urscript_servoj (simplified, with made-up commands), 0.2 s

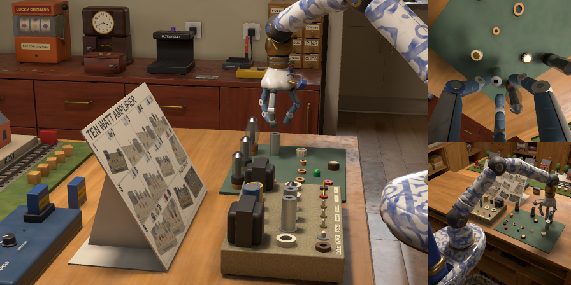R joints 23 42 -23 78 17 63 -68, 496 -332 112, 0 0 -100, 94 34 0, 37, tips 0 -26 146, 23 13 147, -23 14 146. Torso joints 511. Base. Camera 341 1435 594, 17 -94 -30, -98 -18 0
servoj([0.4035, 0.7367, -0.4023, 1.3587, 0.3021, 1.1081, -1.1935])
rq_move(189)
set_thumb([0.000, -0.026, 0.146])
set_index([0.023, 0.013, 0.147])
set_middle([-0.023, 0.014, 0.146])
set_torso([0.511])
set_base([0.000, 0.000, 0.0000])

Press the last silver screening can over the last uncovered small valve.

servoj([0.4242, 0.7734, -0.3956, 1.3277, 0.3114, 1.0913, -1.1976])
rq_move(188)
set_base([0.000, 0.000, 0.0002])
